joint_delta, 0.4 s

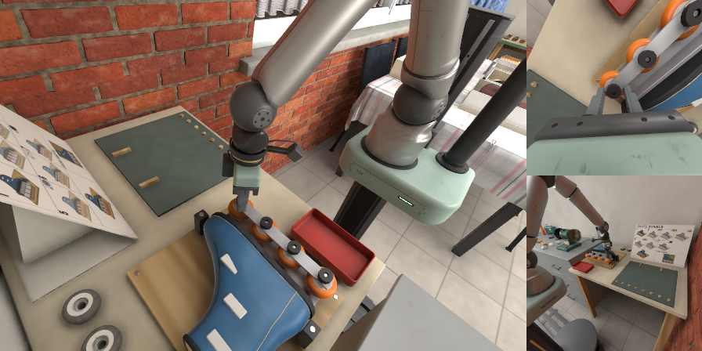R joints 14 30 -5 113 4 37 21, 485 -146 97, 0 0 -100, 68 74 0, 35. Torso joints 525. Base. Camera 761 102 526, -59 -43 -69, -69 71 14

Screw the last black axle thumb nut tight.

R609501633501389500117500 B500500500
